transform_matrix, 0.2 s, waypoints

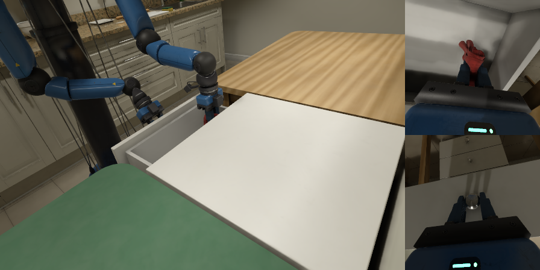R 395 59 690, 67 0 -74, 0 100 1, 34. L 558 172 723, 4 0 -100, 0 100 0, 17. Base. Camera 1067 -395 1199, -59 57 -57, 75 65 -12
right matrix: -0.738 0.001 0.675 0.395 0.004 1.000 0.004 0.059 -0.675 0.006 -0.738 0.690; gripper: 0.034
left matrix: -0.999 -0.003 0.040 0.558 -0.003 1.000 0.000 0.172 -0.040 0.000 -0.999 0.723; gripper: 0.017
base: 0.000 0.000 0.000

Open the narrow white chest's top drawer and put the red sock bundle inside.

right matrix: -0.742 -0.002 0.670 0.394 -0.001 1.000 0.002 0.058 -0.670 0.000 -0.742 0.688; gripper: 0.000
left matrix: -0.999 -0.006 0.037 0.557 -0.006 1.000 0.000 0.133 -0.037 0.000 -0.999 0.676; gripper: 0.009
base: 0.000 0.000 0.001
